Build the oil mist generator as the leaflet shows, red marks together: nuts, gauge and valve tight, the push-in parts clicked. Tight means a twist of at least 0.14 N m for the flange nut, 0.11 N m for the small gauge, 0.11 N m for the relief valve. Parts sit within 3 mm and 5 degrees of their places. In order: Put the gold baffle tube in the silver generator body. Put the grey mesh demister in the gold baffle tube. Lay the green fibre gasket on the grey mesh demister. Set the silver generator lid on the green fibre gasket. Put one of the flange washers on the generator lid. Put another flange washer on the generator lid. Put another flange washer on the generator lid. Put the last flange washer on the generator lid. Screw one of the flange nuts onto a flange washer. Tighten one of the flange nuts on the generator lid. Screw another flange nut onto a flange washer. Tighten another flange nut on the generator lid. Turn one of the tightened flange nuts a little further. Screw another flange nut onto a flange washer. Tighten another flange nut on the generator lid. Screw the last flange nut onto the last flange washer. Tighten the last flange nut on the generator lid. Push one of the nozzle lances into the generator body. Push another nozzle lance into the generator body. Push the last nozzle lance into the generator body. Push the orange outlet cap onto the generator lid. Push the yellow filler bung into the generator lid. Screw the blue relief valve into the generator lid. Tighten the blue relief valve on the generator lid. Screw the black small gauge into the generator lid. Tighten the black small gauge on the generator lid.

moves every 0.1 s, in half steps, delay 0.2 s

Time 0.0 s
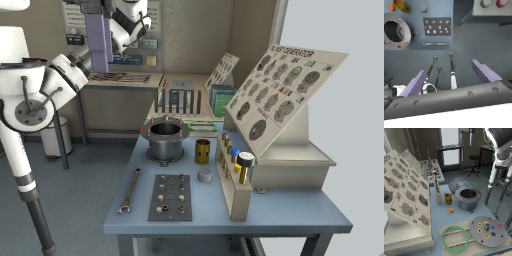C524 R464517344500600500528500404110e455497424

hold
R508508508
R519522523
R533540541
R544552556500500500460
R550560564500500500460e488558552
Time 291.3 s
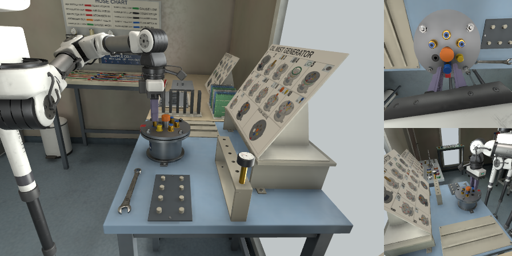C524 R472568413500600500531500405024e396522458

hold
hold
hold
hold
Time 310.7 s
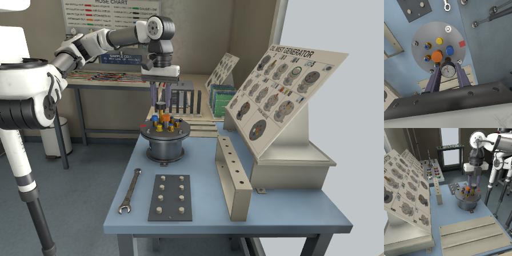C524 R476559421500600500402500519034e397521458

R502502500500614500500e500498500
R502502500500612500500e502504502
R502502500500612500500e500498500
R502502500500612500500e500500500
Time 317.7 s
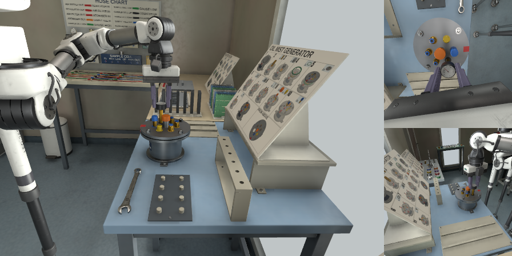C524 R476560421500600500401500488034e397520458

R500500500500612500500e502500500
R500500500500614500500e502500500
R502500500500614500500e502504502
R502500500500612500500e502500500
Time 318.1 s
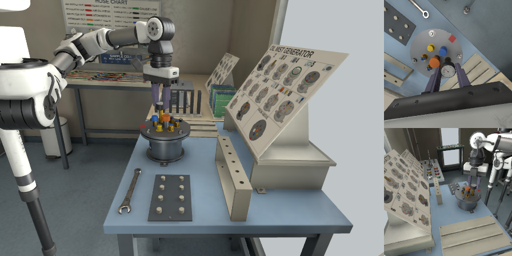C524 R476560422500600500423500564034e397521458

R502500500500608500500e500498500
R502500498500582500500e496488496
R502500498500554500500
R502500498500540500500
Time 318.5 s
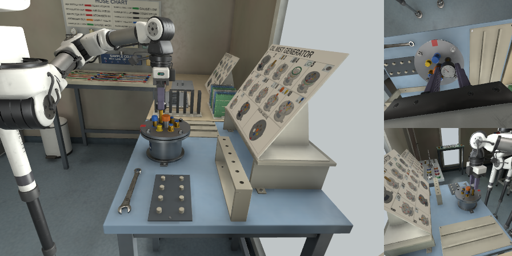C524 R476560422500600500494500600034e397521458

R502500498500538500500
R502500498500538500500e500496500
R502500498500542500500e494484496
R502500498500568500500e500494498
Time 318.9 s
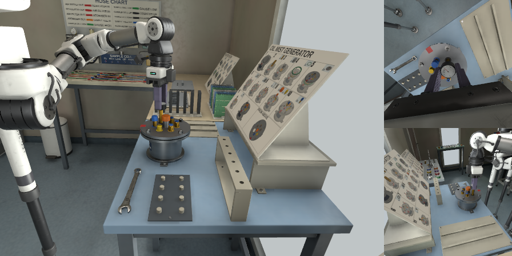C524 R476560422500600500528500596034e397522458

R502500498500594500500e502502500
R502500498500608500500e500498500
R502500498500608500500e498502502
R502500498500584500500
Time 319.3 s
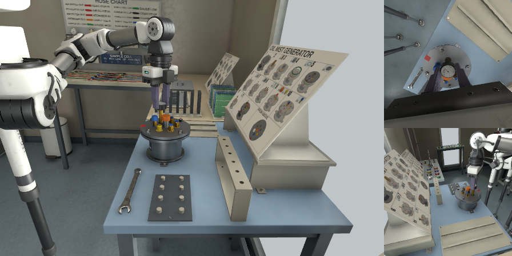C524 R476560422500600500569500572034e397521458

R502500498500556500500e500500500
R500500498500540500500e494482494
R500500496500536500500
R500500496500538500500
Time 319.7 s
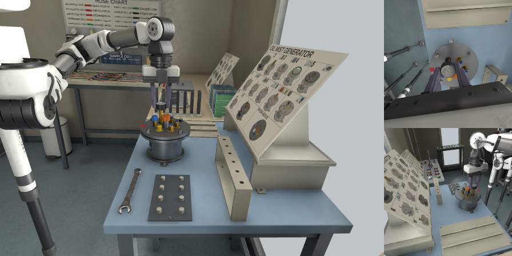C524 R476560422500600500598500519034e397522458

R500500496500542500500e504510504
R500500498500568500500e498498500
R500500498500596500500e496492498
R500500496500610500500e500502500
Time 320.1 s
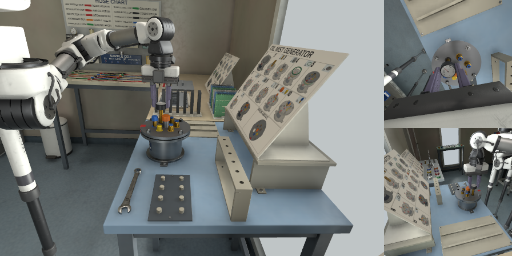C524 R476560422500600500600500491034e397522458

R500500496500612500500e500496498
R500500496500612500500e502502500
R500500498500612500500e500500500
R500500498500614500500
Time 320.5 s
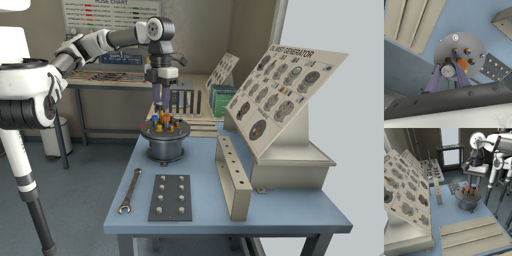C524 R476560422500600500567500426034e397521458

R500500498500606500510e516534511
R500500498500568500508
hold
hold
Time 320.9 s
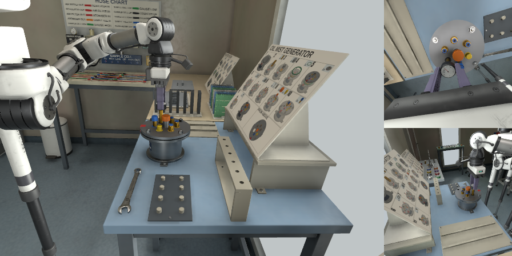C524 R476560422500600500494500400034e398525459

hold
hold
R500500500500494500500
R500500500500460500500
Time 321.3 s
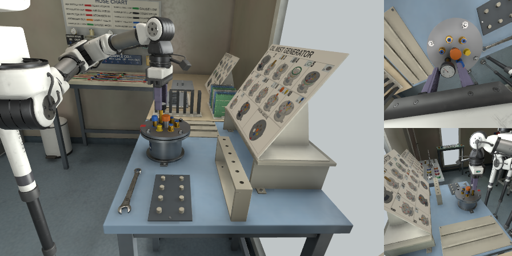C524 R476560421500600500483500401042e399526460

R500500500500422500500
R498500500500402500500e479450483
R500500500500398500500
R500500500498398500500
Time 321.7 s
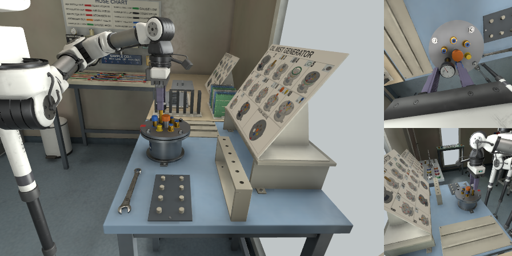C524 R476560421500600500511500401042e398523459

R500500502498398500500e486470488
R500500502500398500500e492482492
R500500500500398500500e500500500
R500500500500398500500e500502500
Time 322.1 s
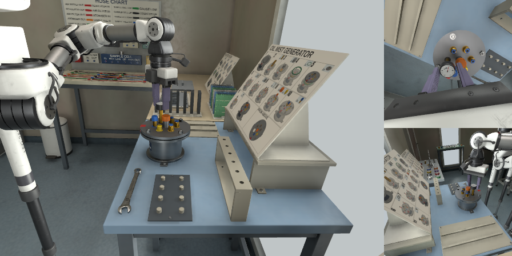C524 R476560421500600500575500434042e394514455

R500500500500406500460e502504502
R500500500500440500460
R500500500500476500460e502504502
hold
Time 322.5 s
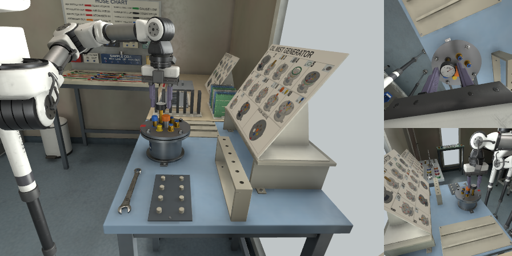C524 R476560421500600500600500500042e394513455

R500500500500500500465
hold
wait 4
R500500500500544500500
R500500500500588500500
